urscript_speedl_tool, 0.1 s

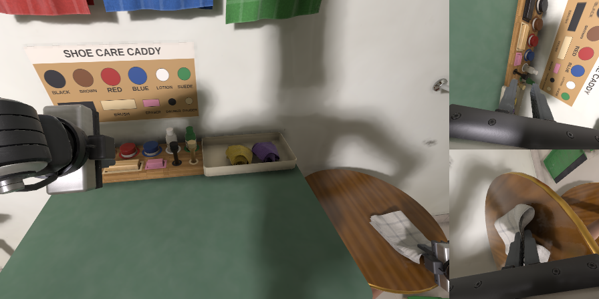R 589 622 332, 22 61 76, 5 77 -63, 4. L -211 238 306, -10 64 76, -8 -77 64, 24. Base. Head -10 37. Camera 1265, 0 60 80, 100 0 0

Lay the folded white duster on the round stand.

speedl(in_tool([0.001, -0.004, -0.002, -0.03, 0.00, -0.01]), a=5) # right
rq_move(246) # right
speedl(in_tool([0.000, 0.000, 0.000, 0.00, 0.00, 0.00]), a=5) # left
rq_move(199) # left
set_base([0.000, 0.000, 0.00])
set_head([0.00, 0.00])
